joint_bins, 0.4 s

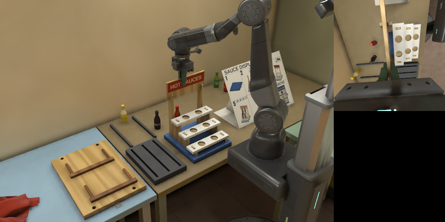R joints -27 22 88 0 70 117, 478 143 1125, 0 1 -100, -100 0 0, 7. Torso joints 521. Base. Camera -660 986 1844, 71 -47 -53, -56 -83 -3

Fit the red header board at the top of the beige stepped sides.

128 129 131 129 122 128 0 128 128 128 128
